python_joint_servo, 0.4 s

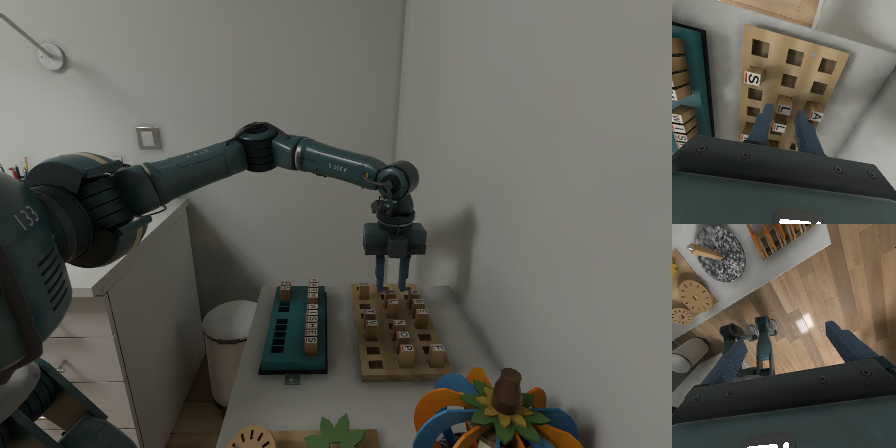R joints 163 57 -135 94 -55 108 -152, 373 -361 290, 0 0 -100, 0 -100 0, 110. L joints 112 54 -119 76 -74 83 -58, 527 398 51, 1 -1 -100, 97 26 0, 32. Torso joints 264. Base. Camera 564 -266 432, -20 91 -36, 97 22 1
right.servo_j([2.843, 0.988, -2.360, 1.649, -0.951, 1.887, -2.647])
right.gripper.move(0.110)
left.servo_j([1.961, 0.947, -2.077, 1.322, -1.299, 1.444, -1.012])
left.gripper.move(0.032)
torso.move(0.264)
base.move(0.000, 0.000, 0.000)

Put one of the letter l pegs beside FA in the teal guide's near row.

left.servo_j([1.927, 0.950, -2.082, 1.334, -1.316, 1.407, -1.010])
left.gripper.move(0.027)
